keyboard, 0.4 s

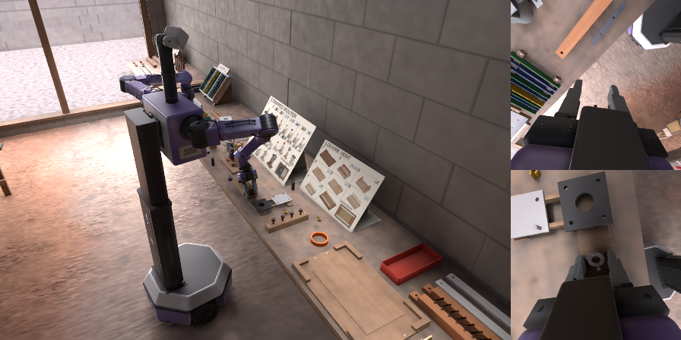R -29 1105 1551, 23 86 -45, -89 -1 -46, 41. L -434 880 2167, 0 100 0, -49 0 -87, 48. Base. Camera 1131, 0 52 85, 100 1 0

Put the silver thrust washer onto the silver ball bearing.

R> x40
